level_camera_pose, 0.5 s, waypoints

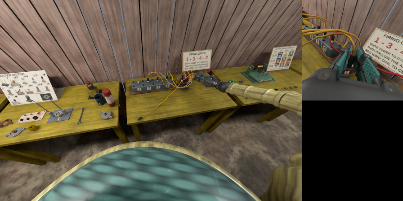R 420 566 756, -69 11 72, 72 -6 69, 16. Base. Camera 1548, 0 77 64, 100 0 0
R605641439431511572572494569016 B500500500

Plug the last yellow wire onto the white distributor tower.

R597644448435500576576500565000
